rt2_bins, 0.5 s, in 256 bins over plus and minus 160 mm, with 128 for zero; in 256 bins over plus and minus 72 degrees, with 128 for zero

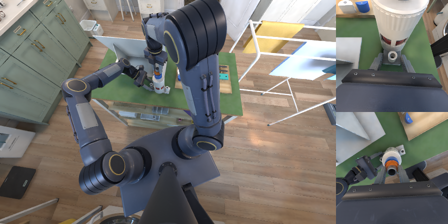R 490 -123 197, 0 0 -100, -77 -64 0, 34. L 524 -72 18, -39 -59 -70, -83 55 0, 51. Base. Camera 28 -19 698, 36 -13 -92, -34 -94 0

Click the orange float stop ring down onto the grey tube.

0 128 128 110 128 128 128 255 128 128 128 128 128 128 159 128 128 128
